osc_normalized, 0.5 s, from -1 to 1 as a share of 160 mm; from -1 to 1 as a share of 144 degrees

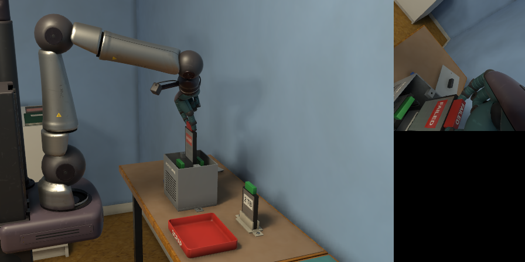R 445 56 1092, 30 0 -95, -1 100 0, 26, tips 15 19 124, 14 75 125, 7 45 63, -10 41 57, -22 41 52. Camera -39 -1246 1493, 35 89 -29, 93 -36 1

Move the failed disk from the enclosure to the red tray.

[-0.146, -0.635, 0.247, 0.046, 0.036, -0.174, 0.77, 0.000, 0.000, 0.000, 0.000, 0.000, 0.000, 0.000, 0.000, 0.000, -0.006, 0.011, -0.005, 0.000, 0.000, 0.000]
